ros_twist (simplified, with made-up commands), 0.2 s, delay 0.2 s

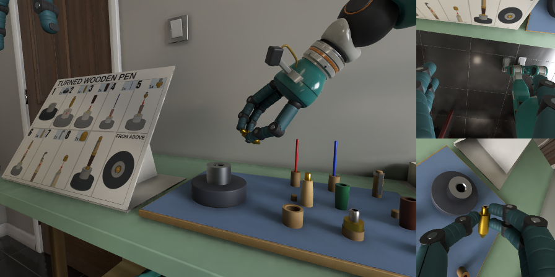R 561 102 912, 4 70 -71, 71 48 52, 10, tips 0 -16 145, 12 12 146, -12 11 147. L 351 390 1057, 0 0 -100, 0 -100 0, 126, tips 0 75 145, 12 -74 147, -12 -74 147. Head 22 7. Camera 178 34 941, 92 37 -12, 37 -93 0

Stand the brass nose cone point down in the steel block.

right_twist: {linear: {x: -0.031, y: 0.022, z: 0.002}, angular: {x: 0.53, y: 0.17, z: -0.47}}
right_gripper: {position: 0.000}
right_thumb: {thumb_x: 0.000, thumb_y: 0.000, thumb_z: 0.000}
right_index: {index_x: 0.000, index_y: 0.000, index_z: 0.000}
right_middle: {middle_x: 0.000, middle_y: 0.000, middle_z: 0.000}
left_twist: {linear: {x: 0.000, y: 0.000, z: 0.000}, angular: {x: 0.00, y: 0.00, z: 0.00}}
left_gripper: {position: 0.126}
left_thumb: {thumb_x: 0.000, thumb_y: 0.000, thumb_z: 0.000}
left_index: {index_x: 0.000, index_y: 0.000, index_z: 0.000}
left_middle: {middle_x: 0.000, middle_y: 0.000, middle_z: 0.000}
head: {pan: 0.00, tilt: 0.00}
